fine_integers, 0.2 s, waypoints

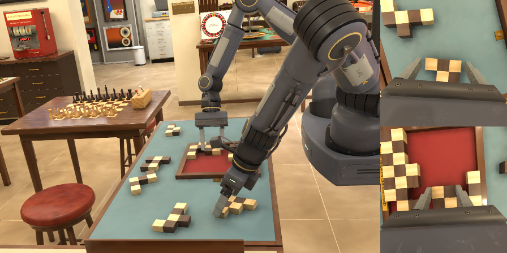R 473 -85 32, 0 46 -89, 100 0 0, 54. L 408 262 27, 43 -16 -89, -34 -94 1, 97. Base. Camera 325 1136 550, 17 -93 -33, -99 -14 -10
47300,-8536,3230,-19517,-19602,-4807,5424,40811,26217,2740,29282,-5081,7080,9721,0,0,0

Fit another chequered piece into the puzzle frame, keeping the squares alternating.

47298,-8587,3168,-19520,-19601,-4790,6921,40784,26228,2668,29286,-5092,7087,7921,10,-17,-5
